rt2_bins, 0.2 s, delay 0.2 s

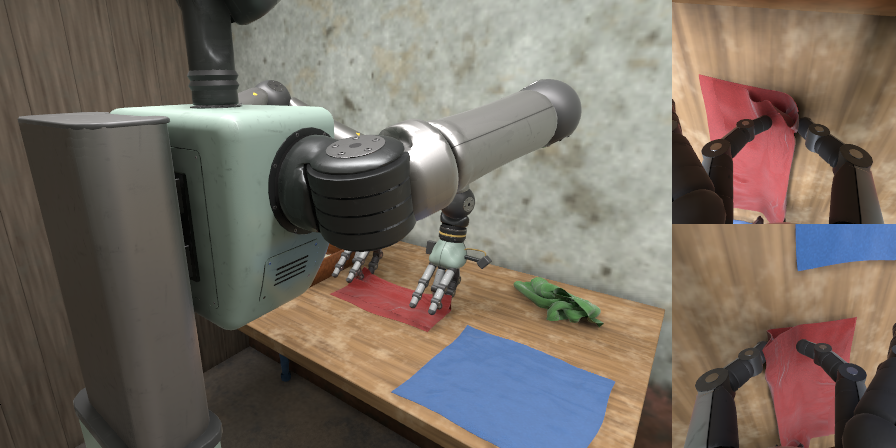R 527 -129 31, -15 0 -99, -99 1 15, 25, tips 0 -22 145, 23 102 129, 0 21 147, -23 102 130. L 535 102 33, -13 1 -99, 99 0 -13, 25, tips 0 22 145, 23 -102 129, 0 -20 146, -23 -103 129. Base. Camera -295 -513 520, 72 62 -32, 65 -76 -2

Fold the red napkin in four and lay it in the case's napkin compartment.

0 136 128 129 128 128 128 206 128 128 128 128 128 128 128 128 128 128 128 128 136 128 130 128 128 128 206 128 128 128 128 128 128 128 128 128 128 128 128 128 128 128
